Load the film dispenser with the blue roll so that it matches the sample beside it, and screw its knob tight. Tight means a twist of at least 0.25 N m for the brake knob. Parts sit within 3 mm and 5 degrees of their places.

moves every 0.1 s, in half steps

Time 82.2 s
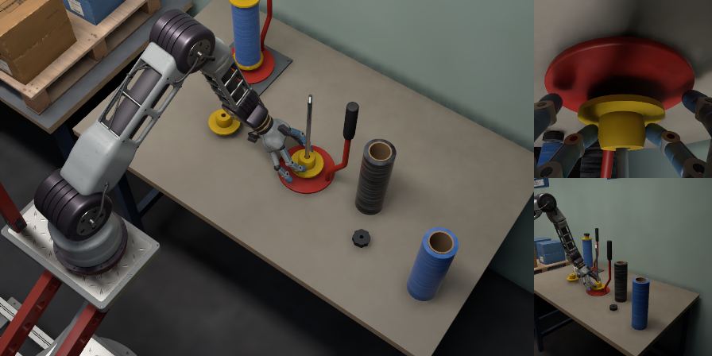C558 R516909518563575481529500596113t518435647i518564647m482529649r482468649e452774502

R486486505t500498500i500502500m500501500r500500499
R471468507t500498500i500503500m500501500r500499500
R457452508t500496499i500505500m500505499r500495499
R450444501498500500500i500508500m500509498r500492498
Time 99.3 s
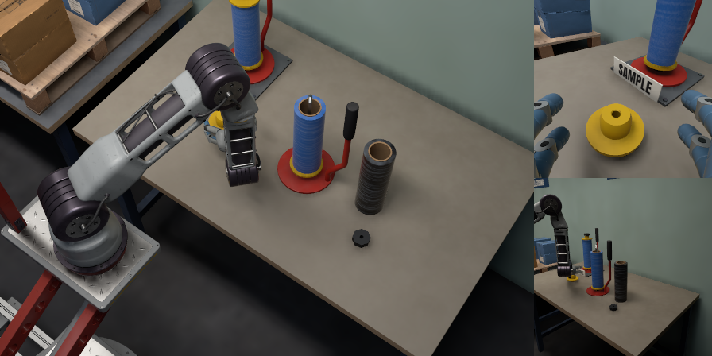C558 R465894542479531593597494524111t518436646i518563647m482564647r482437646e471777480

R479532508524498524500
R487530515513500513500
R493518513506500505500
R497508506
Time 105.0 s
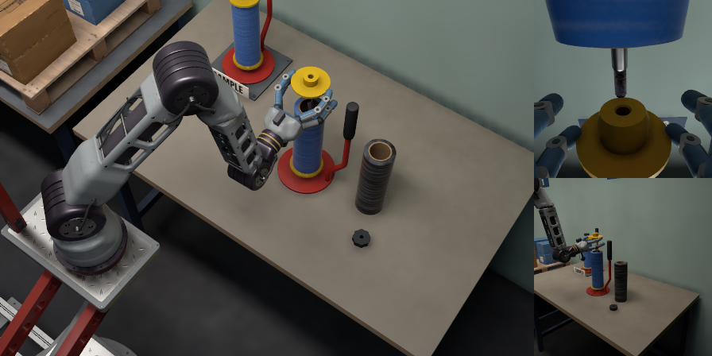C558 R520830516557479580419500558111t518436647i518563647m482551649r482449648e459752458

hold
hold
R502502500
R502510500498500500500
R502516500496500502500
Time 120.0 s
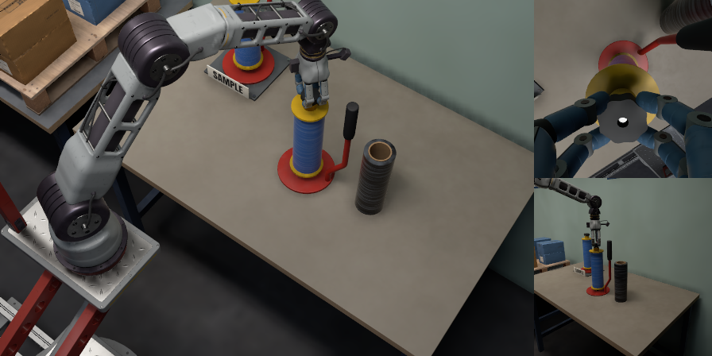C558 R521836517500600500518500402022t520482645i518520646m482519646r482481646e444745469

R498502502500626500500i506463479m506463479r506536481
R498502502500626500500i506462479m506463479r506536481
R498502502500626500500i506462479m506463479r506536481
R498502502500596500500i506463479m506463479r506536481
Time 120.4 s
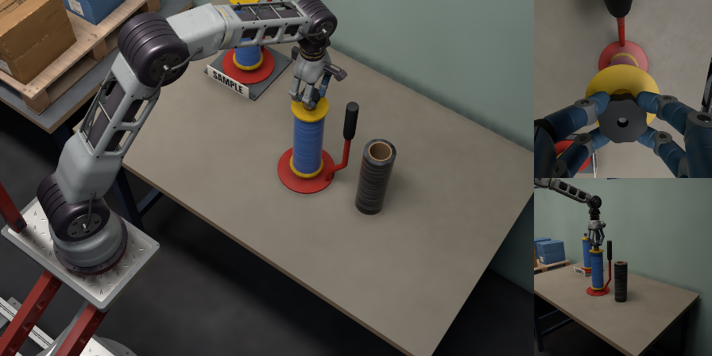C558 R521836517500600500437500423022t520481646i518520646m482519646r482481646e444745469

R498502502500550500500i506463479m506463479r506536481
Ri506463479m506463479r506536481
Ri506463479m506463479r506536481
Ri506463479m506463479r506536481
R500500500500500500500i506463479m506463479r506536481
Ri506463479m506463479r506536481
Ri506463480m506463479r506536482
Ri506463480m506463479r506536482
Rt498522490i503469486m503469485r503530487
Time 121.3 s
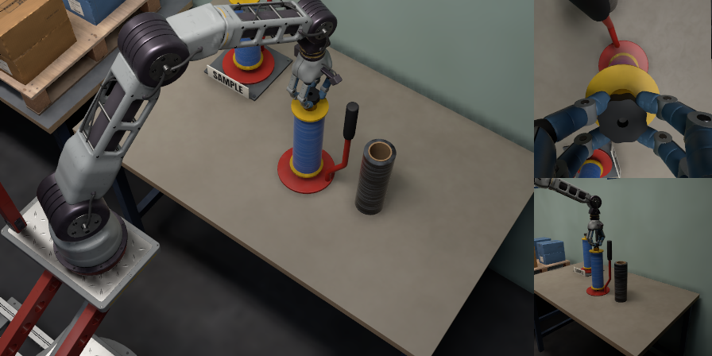C558 R521836517500600500427500431022t520482646i518520646m482519646r482480646e444745469

R500502500500498500500t499509497i502487496m502487496r502512496
R498502502500496500500t500499500i500500501m500500501r500501500
R500502502500496500500i500501500m500501500r500499500
R500504500500496500500
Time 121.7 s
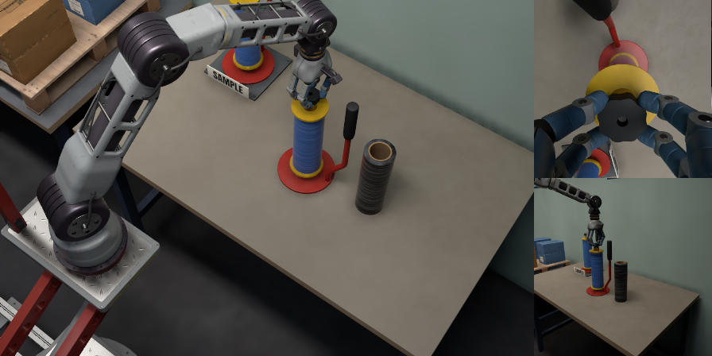C558 R521836517500600500429500430027t520479646i518522647m482521647r482478646e444745469

R500504500500494500500t499500499i500500499m500501499
R500502500500488500500t499498500i500501500m500502500r500498500
R500502500500472500500t499493500i500506500m500507500r500494500
R500502500500452500500t499488500i500511500m500512500r500489500
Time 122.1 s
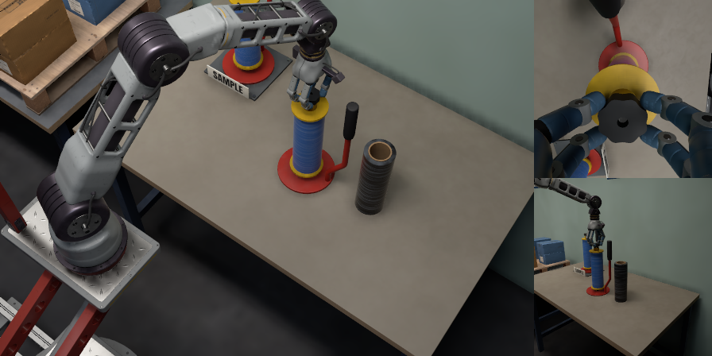C558 R521837517500600500439500421035t519474646i518526646m482525646r482475646e444745469

R500502500500422500500t499488500i500510500
R500500500500394500500t499495500i500505500m500505500r500495500
R500500498500378500500t500500501
R500500498500374500500i500499500
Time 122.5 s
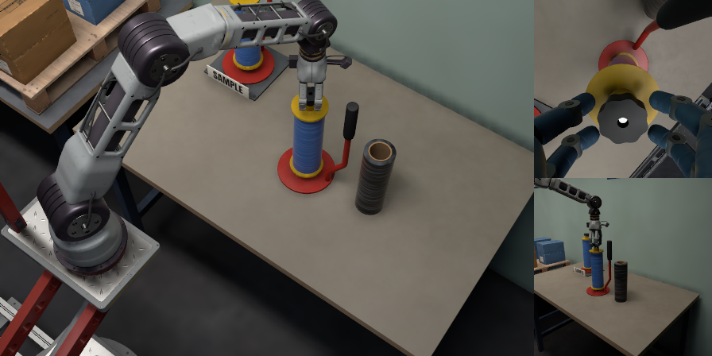C558 R521837517500600500507500400050t519467646i518533646m482533646r482468646e444745469

R500500500500374498500
R500500500500374498500
R500500500498374500500
R500500500498374500500
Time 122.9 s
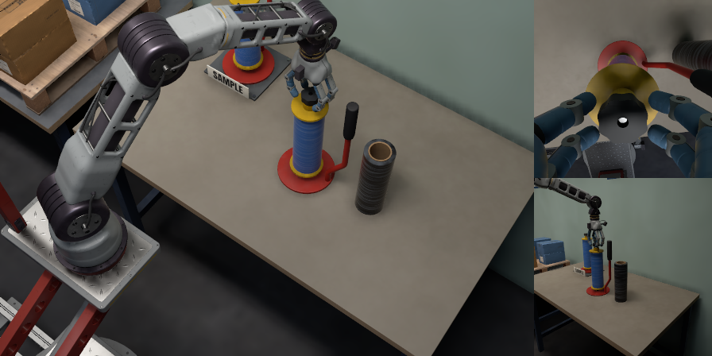C558 R521837517500600500581500442048t519468647i518532646m482532646r482468646e444745469

R500500500500374500500
R500498500500376500500
R500500500500376500500
R500500500500374500500
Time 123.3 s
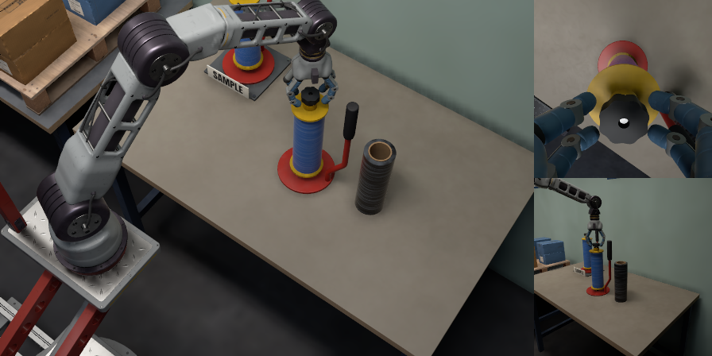C558 R521837517500600500597500524048t519468647i518532646m482532646r482468646e444745469

R500500500500374500500
R500500500498374500500
R500500500498374500500
R500500500500374500500
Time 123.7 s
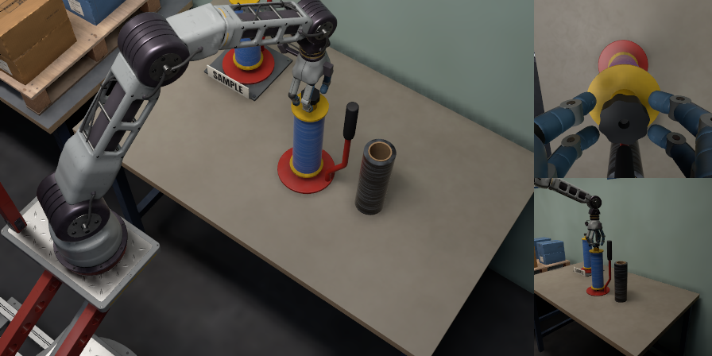C558 R521837517500600500543500590048t519468647i518532646m482532646r482468646e444745469

R500500500500374500500
R500500500500374500500
R500500500500374500500
R500500500500374500500
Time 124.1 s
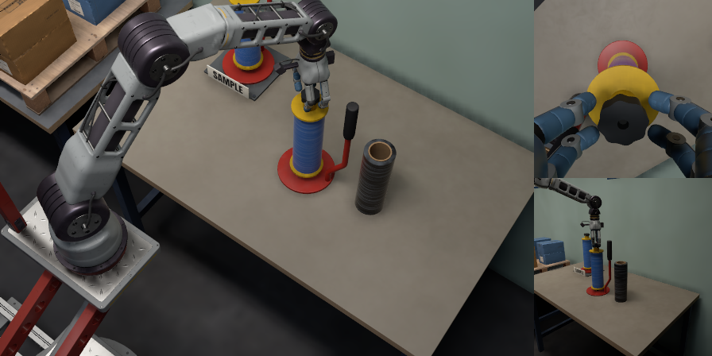C558 R521837517500600500459500591048t519468647i518532646m482532646r482468646e444745469

R500500500500374498500
R500500500500374498500
R500500500498376500500
R500500500498380500500
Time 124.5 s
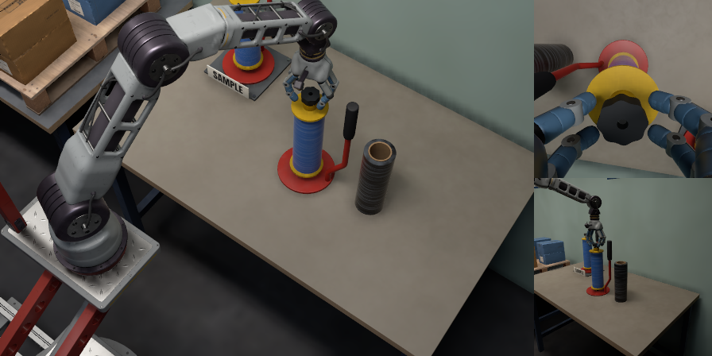C558 R521837517500600500404500527048t519468647i518532646m482532646r482468646e444745469

R500500500500418500500
R500500500500464500500
hold
hold
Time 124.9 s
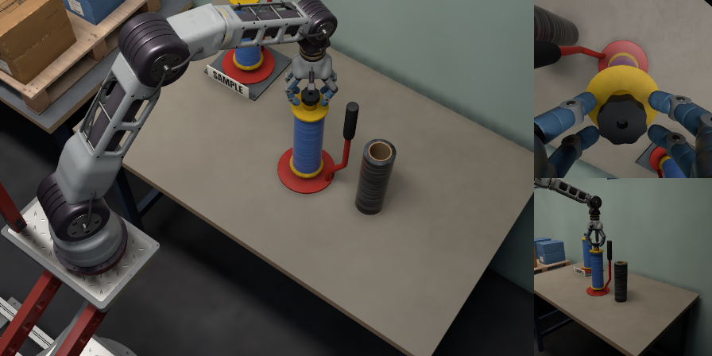C558 R521837517500600500400500502048t519468647i518532646m482532646r482468646e444745469

hold
Rt500503500i500497500m500497500r500503500
R500500500500502500500t500507500i500494500m500494500r500506500
R500500500500504500500t500510500i500491500m500491500r500509500
R500500500500504500500t500511500i500489500m500489500r500511500
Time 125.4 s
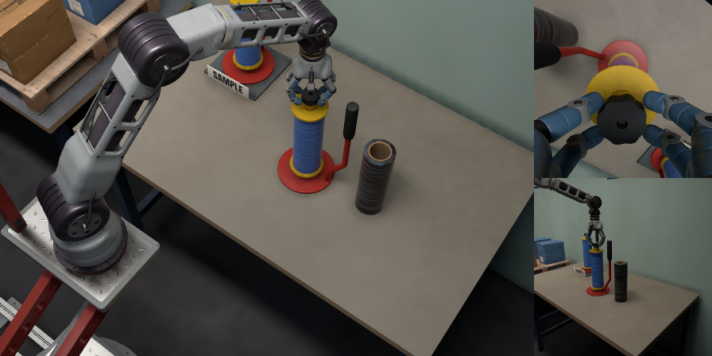C558 R521837517500600500400500503033t519476647i518525646m482526646r482474646e444745469

R500500500500508500500t500505500i500489500m500489500r500511500
R500500500500518500500t499500500i500496500m500496500r500499500
R500500500500538500500t500507498i500493498m500493498r500508498
R500500500500562500500t500519493i500478491m500479491r500524490
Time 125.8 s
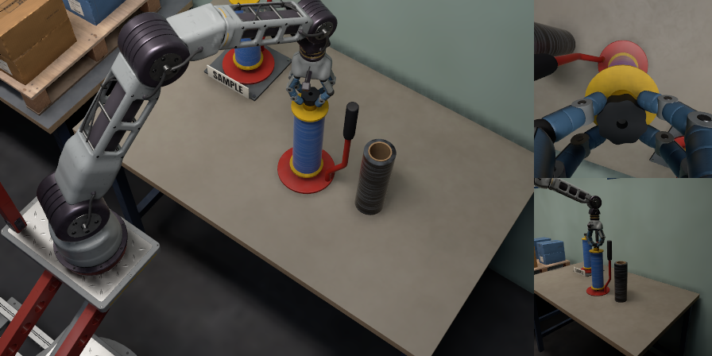C558 R521837517500600500402500521027t519479647i518521647m482521647r482477647e444745469

R500500500502590500500t500528487i500466482m500466482r500537481
R500500500502610500500t500529485i500462479m500463479r500539479
R498498500500620500500t499527486r500537480
R498498500500624500500t499526487m500464480r500536481
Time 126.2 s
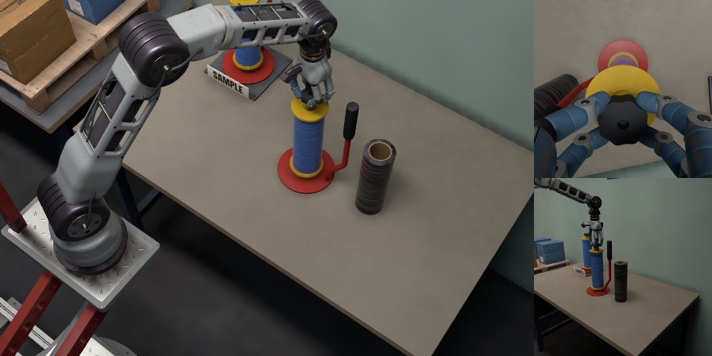C558 R521837517500600500435500576022t520482646i518520646m482520646r482480646e444745469

R498498500500624500500
R500498500502624500500
R500498500502624500500
R498498500502626500500
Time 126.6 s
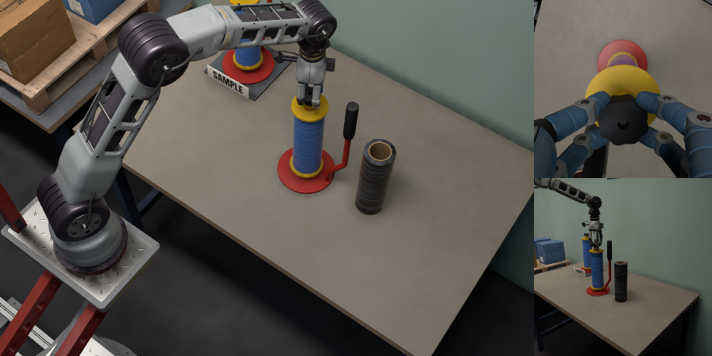C558 R521837517500600500526500597022t519482646i518520646m482520646r482480646e444745469

R498498500500626500500
R500498500500624502500
R500498500500624500500
R500498500502624500500
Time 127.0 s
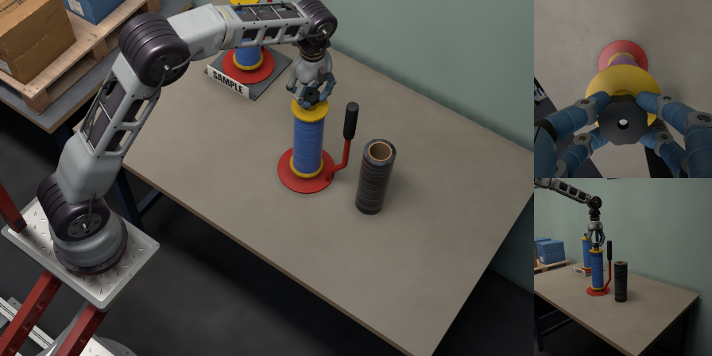C558 R521837517500600500585500552022t519482646i518520646m482520646r482480646e445745469

R498498500502624500500
R498498500502624500500
R498498500500624500500
R500498500500624500500
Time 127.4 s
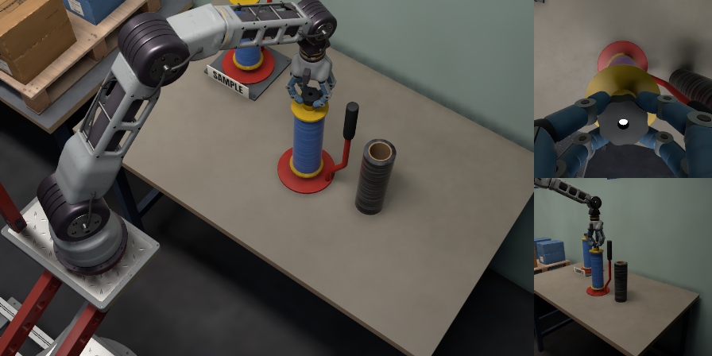C558 R521837517500600500591500460022t519482646i518520646m482520646r482480646e444745469

R500498500500624500500
R498498498502626500500
R498498500502626500500
R498498500502624500500
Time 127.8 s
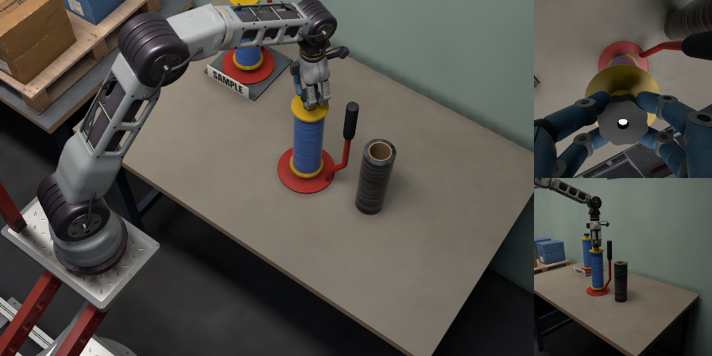C558 R521837517500600500528500404022t520482646i518520646m482520645r482480646e444745469

R498498500500624500500
R498498500500624500500
R498498500500624500500
R498498500502616500500
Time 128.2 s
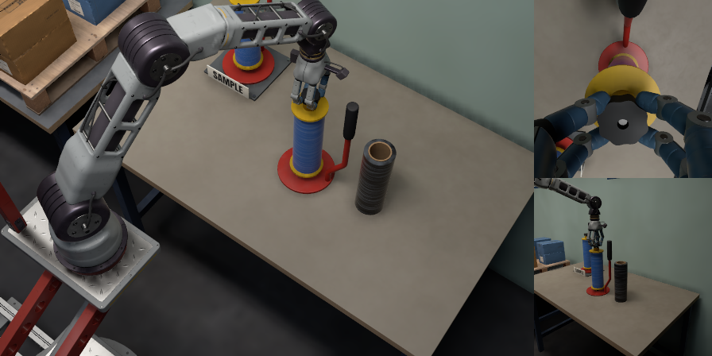C558 R521837517500600500446500416022t520481646i518520646m482519645r482480646e444745469

R498498500502576500500
R498498500500532500500
hold
R498498500500500500500
hold
Rt499514495i500480492m500480493r500520493
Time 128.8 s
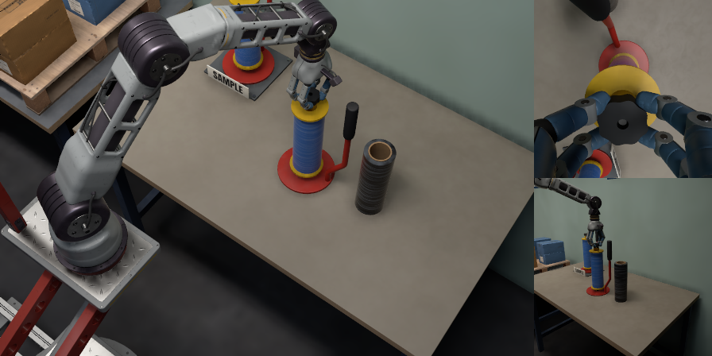C558 R521837517500600500428500431022t520481646i518520646m482519645r482480646e444745469

R498498500500498500500t500501500i500499500m500499500r500501500
R498498500500496500500t500499500i500501500m500501500r500499500
hold
R500500500500494500500t500500499m500500499r500501499
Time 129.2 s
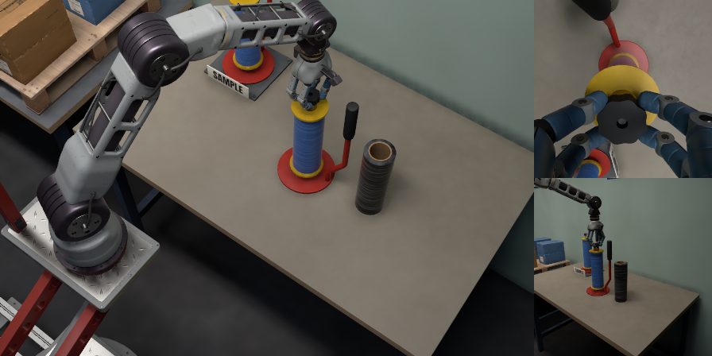C558 R521837517500600500429500430027t520479646i518522646m482521646r482477646e444745469

R500500500500490500500i500501500m500501500r500501500
R500500500500478500500t499496500i500504500m500505500r500497500
R500498500500462500500t499490500i500509500m500510501r500492500
R500500500500434500500t498487500i500511500m500512501r500489500
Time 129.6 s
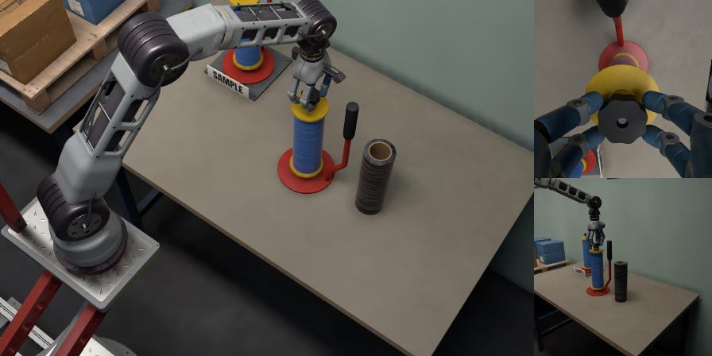C558 R521837517500600500444500417040t519472646i518528646m482528646r482472646e444745469

R500500500500404500500t499492500i500507500m500506500r500494500
R500500500498384500500t500498500i500502500m500502500
R502500500498376500500
R502500500500374500500
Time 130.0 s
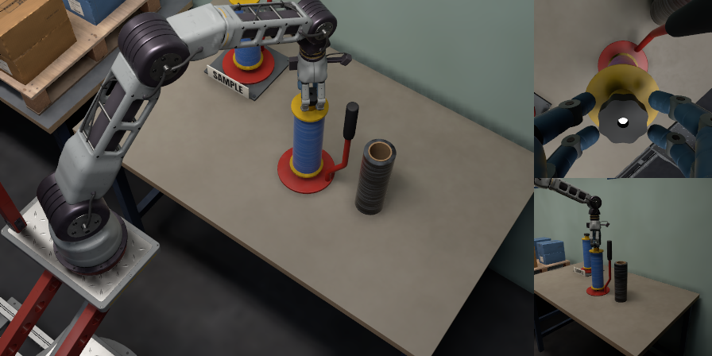C558 R521837517500600500520500402049t519467646i518532646m482532646r482468646e444745469

R500500500500374500500t500501500
R500500500500374500500
R500500502500374500500
R500500500500374500500
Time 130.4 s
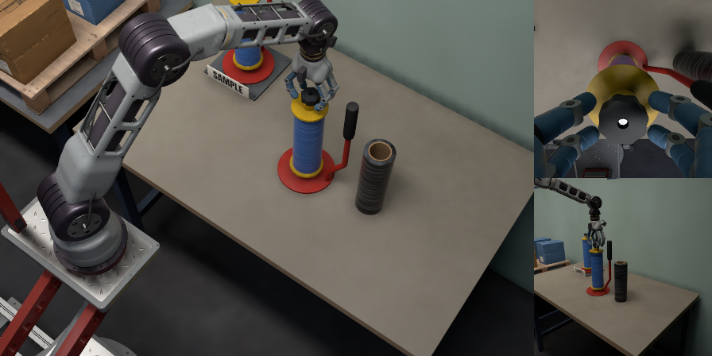C558 R521837517500600500588500453048t519468646i518532646m482532646r482468646e445745469

R500500500500376500500
R500500500500376500500
R500500500500374500500
R500500500500374498500
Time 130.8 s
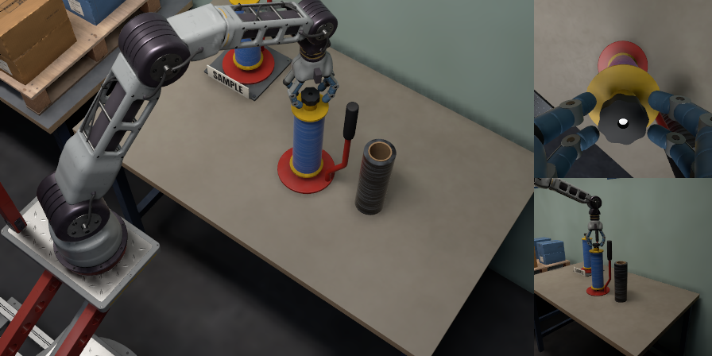C558 R521837517500600500596500526048t519468646i518532646m482532646r482468646e445745469

R500500500500374498500
R500500500498374500500
R500500500498374500500
R500500500500374500500
